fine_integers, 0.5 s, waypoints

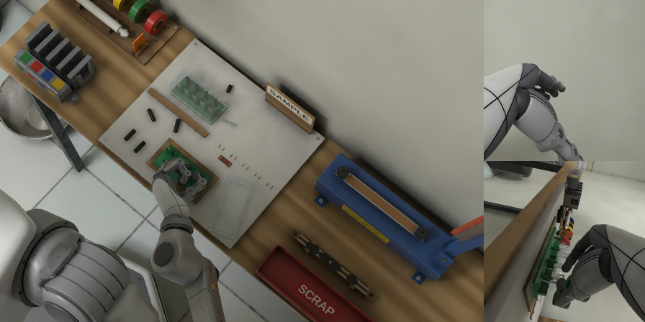R 417 -204 40, 89 -16 -42, 24 96 13, 4, tips 17 36 122, 18 66 124, 7 47 77, -11 43 69. L 442 54 699, 36 -89 -28, -91 -26 -33, 104, tips 9 10 133, 25 -112 135, 7 -113 135, -11 -113 131. Camera -13 -516 1665, 29 13 -95, 44 -90 1
41689,-20365,3984,3242,19777,-223,357,1732,3637,12232,1833,6560,12401,707,4667,7704,-1063,4323,6934,44208,5439,69868,15718,-15219,14976,10370,877,987,13310,2492,-11248,13484,651,-11252,13532,-1136,-11321,13130

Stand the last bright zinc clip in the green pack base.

41348,-20296,4323,3243,19778,-222,577,1729,3422,12234,1827,6703,12408,707,4747,8017,-1063,4323,7134,44211,5435,69866,15711,-15222,14987,10370,877,987,13310,2492,-11248,13484,651,-11251,13532,-1136,-11321,13130
